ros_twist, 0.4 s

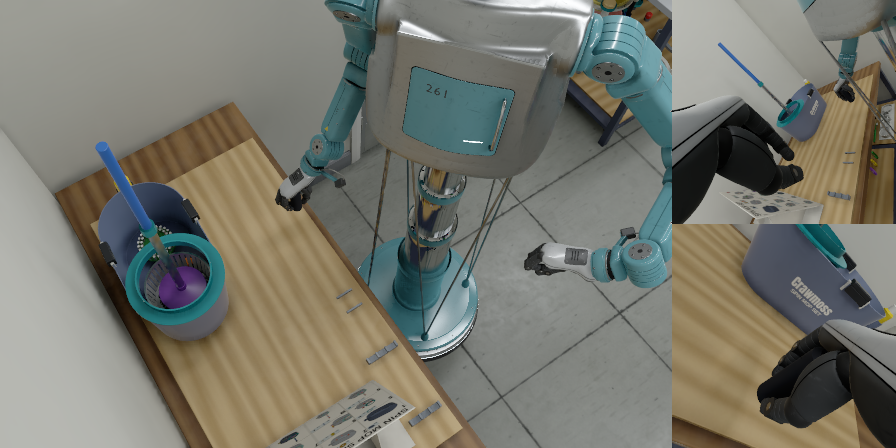R 128 -369 129, 0 0 -100, 66 -75 0, 25, tips 15 24 124, 21 64 126, 4 64 125. L 300 241 482, 2 -34 -94, -7 94 -34, 2, tips 15 -34 124, 16 -59 125, 6 -44 74. Base. Camera 956 50 1775, -43 -16 -89, -31 95 -2

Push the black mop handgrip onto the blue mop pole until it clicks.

right_twist: {linear: {x: -0.001, y: 0.001, z: 0.003}, angular: {x: 0.00, y: 0.00, z: 0.00}}
right_gripper: {position: 0.009}
right_thumb: {thumb_x: 0.002, thumb_y: 0.004, thumb_z: -0.003}
right_index: {index_x: 0.001, index_y: -0.003, index_z: -0.002}
right_middle: {middle_x: 0.000, middle_y: 0.000, middle_z: 0.000}
left_twist: {linear: {x: 0.000, y: 0.000, z: 0.004}, angular: {x: 0.00, y: 0.00, z: 0.00}}
left_gripper: {position: 0.002}
left_thumb: {thumb_x: 0.000, thumb_y: 0.000, thumb_z: 0.000}
left_index: {index_x: 0.000, index_y: 0.000, index_z: 0.000}
left_middle: {middle_x: 0.000, middle_y: 0.000, middle_z: 0.000}
cmd_vel: {linear: {x: 0.000, y: 0.000}, angular: {z: 0.000}}
